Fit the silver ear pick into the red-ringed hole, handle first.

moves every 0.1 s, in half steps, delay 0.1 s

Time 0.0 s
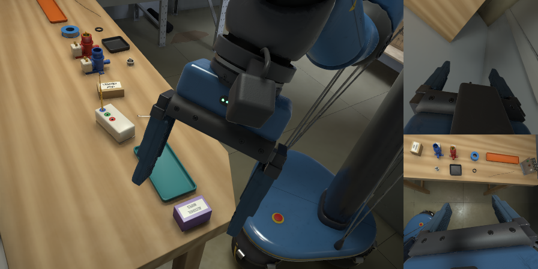C542 R492567507449585484436475572094e593554515 L507569300474592470591513460094e569551372

hold
L494506513504494501500
L486516536512484501493
L476528564520470502500
L467538588526458503490
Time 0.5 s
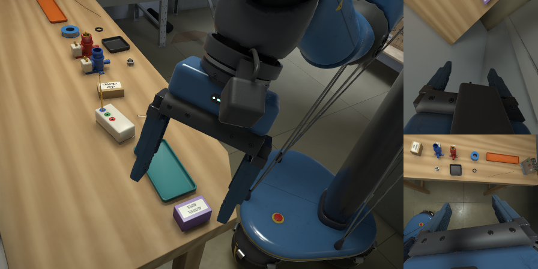C542 R492567507449585484436475572094e593554515 L506570304475593472593515466087e568552373

L464544600529450500500
L467546605530448498489
L471544604526448495500
R502498501 L473546603525446490489
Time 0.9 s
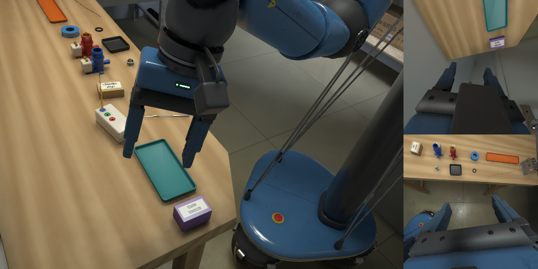C542 R492567507449585484436475572094e593554515 L497581328484598486598518510066e565554381

L477546606524444488500
L481546607520444487487
L483548605515442483500
L488548603512440480487
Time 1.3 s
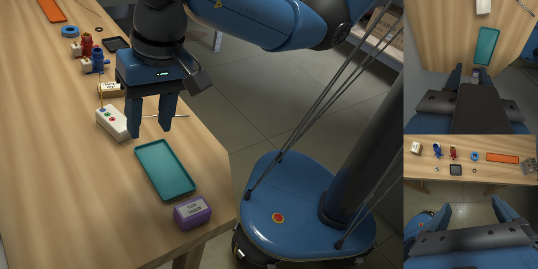C542 R492567507449585484436475572094e593554515 L492592351497600498585504553042e562556389

L492546602508440477500
L497546599505442476497
L503548594501442475500
L506550589497442474500
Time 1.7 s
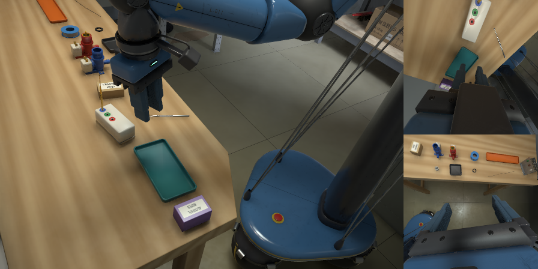C542 R492567507449585484436475572094e593554516 L491603374515599505552488584026e558555397

L510548584491442473500
L515548579487444473500
L519546566486450475500
L520540549485458479500
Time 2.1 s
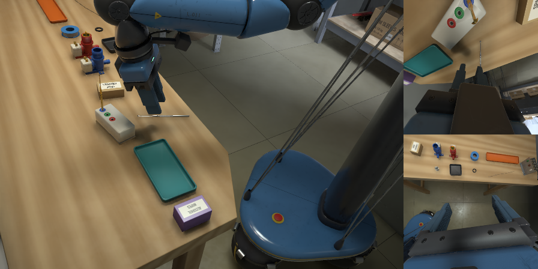C542 R492567507449585484436475572094e593554515 L494614392532594507509490599026e554554404

L516530533486468484500
L513522522489478489500
L509514511493486494500
hold
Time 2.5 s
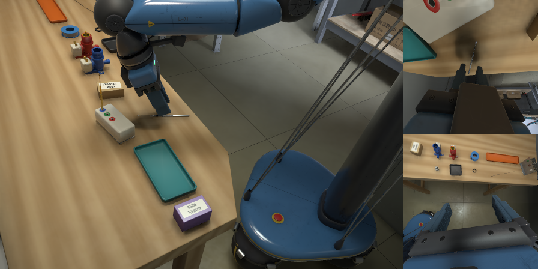C542 R492567507449585484436475572094e593554515 L497621399542591506486500599026e551552407

hold
L500500500500500500496
L502502501
L500506500500502500492
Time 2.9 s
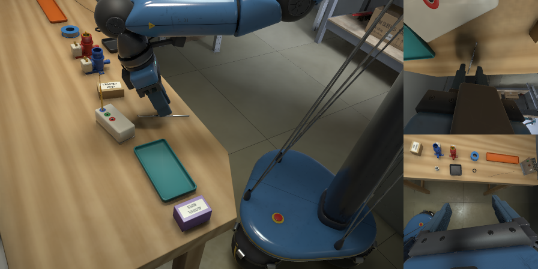C542 R492567507449585484436475572094e593554515 L497621399542591506485501599026e550552407

L501510498
L501510498
L502510499
L502510499
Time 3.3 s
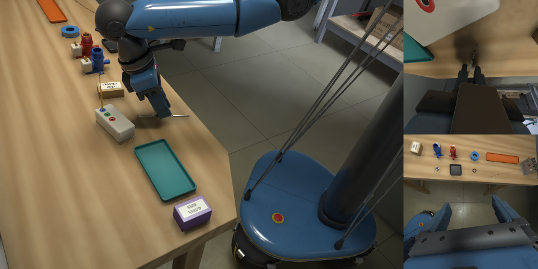C542 R492567507449585484436475572094e593554516 L498623399542591506486500599018e550552407

L500510500
L498506499
L500504500
L502504501
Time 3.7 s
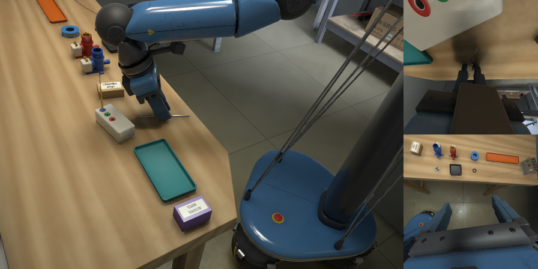C542 R492567507449585484436475572094e593554515 L498625399542591506486500599018e549551407

L502506501
L502510501
L500500500
hold
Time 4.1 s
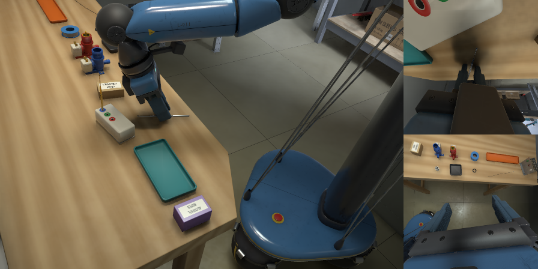C542 R493567507449585484436475572094e593554515 L498625399542591506486500599018e549551407

hold
hold
hold
hold
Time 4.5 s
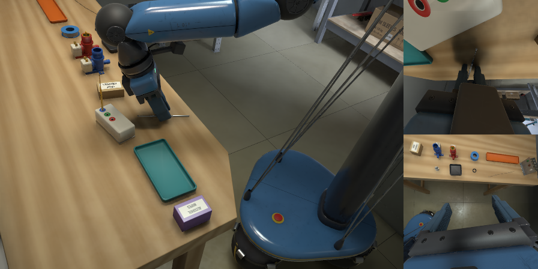C542 R492567507449585484436475572094e593554515 L498625399542591506486500599018e549551407

L502500501500500500482
hold
hold
hold
L501498498
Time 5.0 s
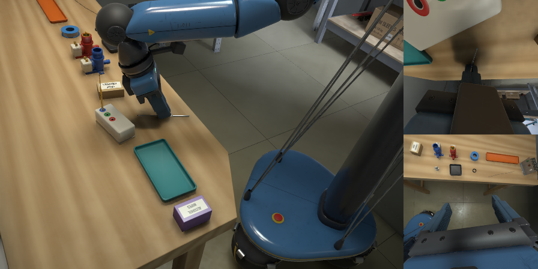C542 R492567507449585484436475572094e593554515 L498625399542591506486500599003e550551407

L501492498501500504500
L500482500500500508500
L502470501498500516500
L502460501496500522500
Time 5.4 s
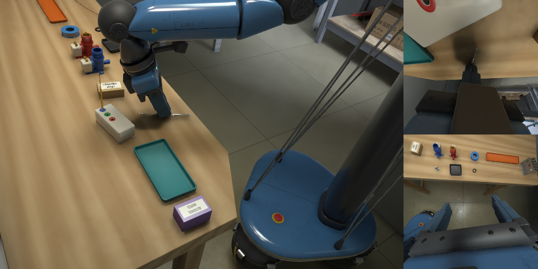C542 R492567507449585484436475572094e593554515 L498623399539592506486500599003e552554407

L502464501496500522500
L502472501497500518500
L500484500499500510500
hold
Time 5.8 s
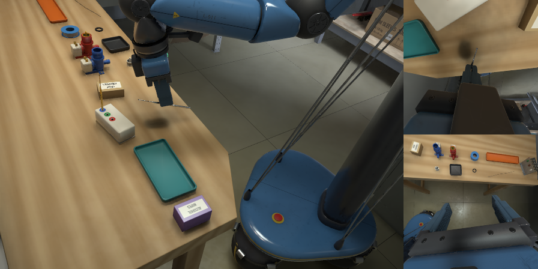C542 R492567507449585484436475572094e593554515 L498616399524597503486500599003e563561409

hold
L500500500
L500496500499500504500
L494484498498500516500
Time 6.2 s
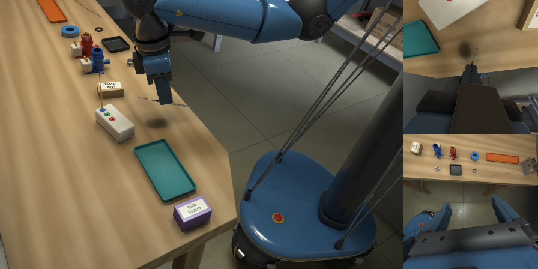C542 R492567507449585484436475572094e593554515 L498615399523597503486500599003e564561409

L487472494496498530500
L477462485492498545500
L467456478490496557500
L460458472489496561500
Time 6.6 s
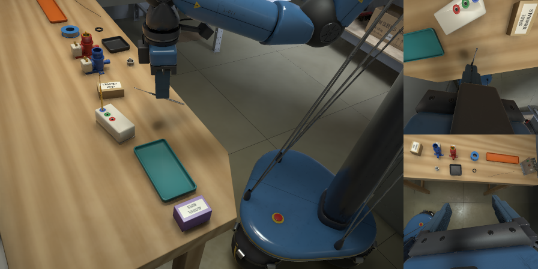C542 R492567507449585484436475572094e593554515 L494609397500600500485500599003e572565410

L455464469489496563500
L452468470489496563500
L452474470487496563500
L455482469486496565500
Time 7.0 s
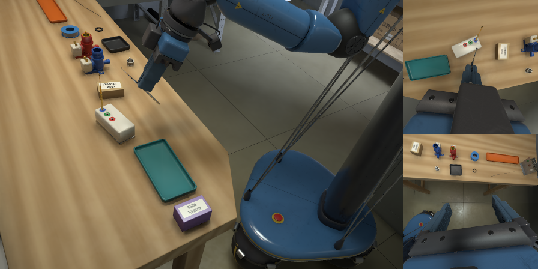C542 R492567507449585484436475572094e593554515 L485601391455589491481500598003e587570411

L458488472487496563500
L465498478489496555500
L472508482490496545500
L480518488493498533500
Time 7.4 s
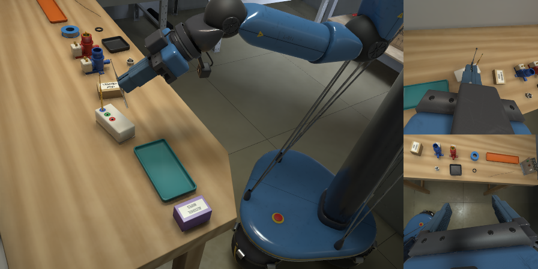C542 R492567507449585484436475572094e593554516 L475598385421559482478500598003e599572414

L487520494496498522500
L495512496497498512500
hold
hold
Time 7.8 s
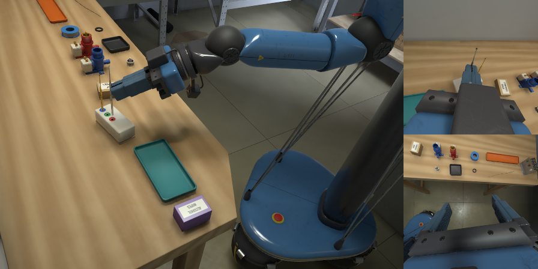C542 R492567507449585484436475572094e593554515 L472601383412543479477500597003e602572414

L500500500
L498502499
L498504499
L499506498
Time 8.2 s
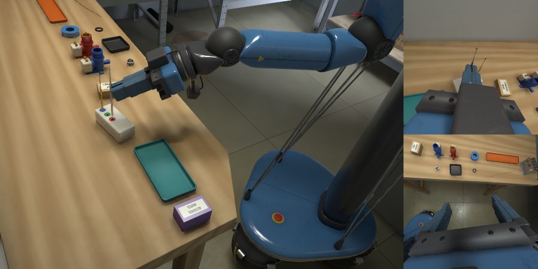C542 R492567507449585484436475572094e593554516 L472601383412542479477500597003e601572414

L501506498
L500506500
L502506501
L500504500
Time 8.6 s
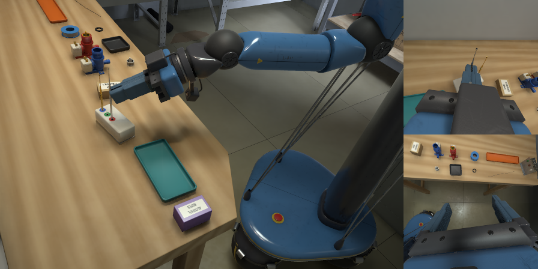C542 R492567507449585484436475572094e593554515 L472603383412542479477500597003e601572414

L500504500
L500504500
L502506501
L502506501
